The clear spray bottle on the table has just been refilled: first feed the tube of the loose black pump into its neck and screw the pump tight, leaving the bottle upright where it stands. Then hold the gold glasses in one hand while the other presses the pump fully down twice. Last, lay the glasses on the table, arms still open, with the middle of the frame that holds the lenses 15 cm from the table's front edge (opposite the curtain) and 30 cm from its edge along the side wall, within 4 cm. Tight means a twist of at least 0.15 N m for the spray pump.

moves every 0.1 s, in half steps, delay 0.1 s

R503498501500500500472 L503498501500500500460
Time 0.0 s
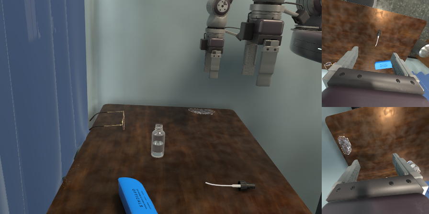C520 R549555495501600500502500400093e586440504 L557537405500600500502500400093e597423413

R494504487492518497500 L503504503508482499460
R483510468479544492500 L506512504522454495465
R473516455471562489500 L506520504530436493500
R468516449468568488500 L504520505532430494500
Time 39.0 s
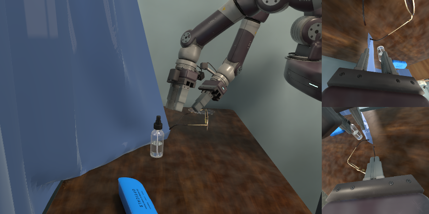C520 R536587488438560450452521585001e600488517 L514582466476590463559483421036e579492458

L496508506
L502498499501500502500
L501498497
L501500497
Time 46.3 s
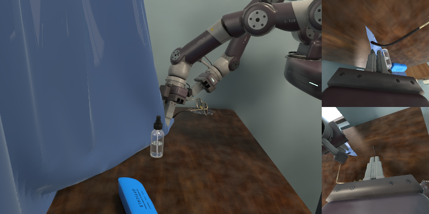C520 R530582509426560470479521595001e601485522 L507594460477588459562481424006e573504458

R514496516
R508496507
hold
hold
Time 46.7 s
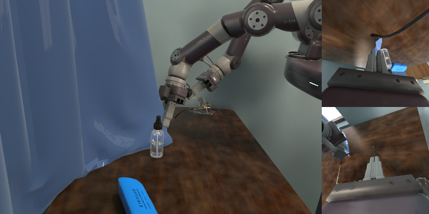C520 R531582511426560470478521595001e601484523 L507594460477588459562481424006e573504458

hold
hold
hold
hold
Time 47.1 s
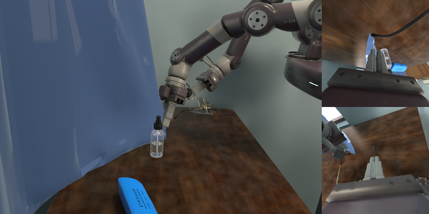C520 R531582511426560470478521595001e601484523 L507594460477588459562481424006e573504458

hold
hold
hold
hold
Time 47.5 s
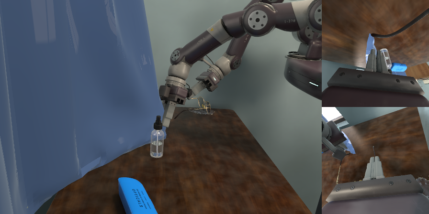C520 R531582511426560470478521595001e601484523 L507594460477588459562481424006e573504458

hold
hold
hold
hold
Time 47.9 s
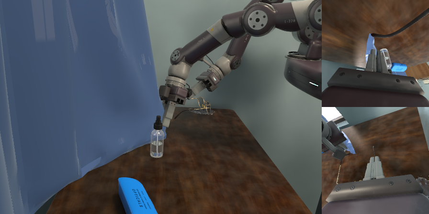C520 R531582511426560470478521595001e601484523 L507594460477588459562481424006e573504458

hold
hold
L470496502504516509500
L438494508509532516500
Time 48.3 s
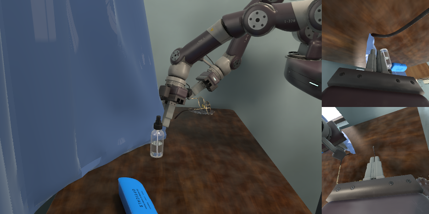C520 R531582511426560470478521595001e601484523 L503593460471588463557484419006e572504457

L425494510512540517500
L424494510511540519500
L424492512511540519500
L431490512511538519530
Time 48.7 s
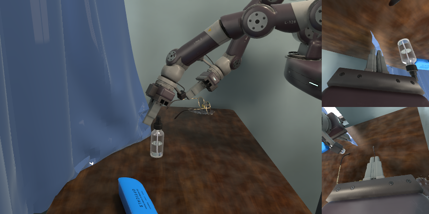C520 R531582511426560470478521595001e601484523 L489593463454586478536495407006e570506453

L457492506508524512500
L484494503
hold
L503498501501502502500
